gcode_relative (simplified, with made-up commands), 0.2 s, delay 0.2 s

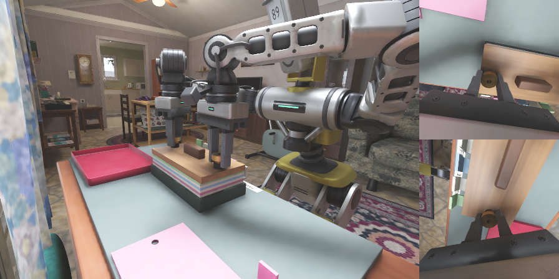R 467 -115 106, 0 0 -100, 86 52 0, 29. L 464 78 107, 0 0 -100, -3 -100 0, 31. Base. Camera 741 408 255, -59 -77 -24, -80 60 2

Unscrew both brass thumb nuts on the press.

T1 G91 G1 X0.0 Y0.0 Z0.0 A0.0 B0.0 C24.1 S0.0
T2 G91 G1 X-0.1 Y-0.3 Z0.2 A0.0 B0.1 C23.8 S0.0
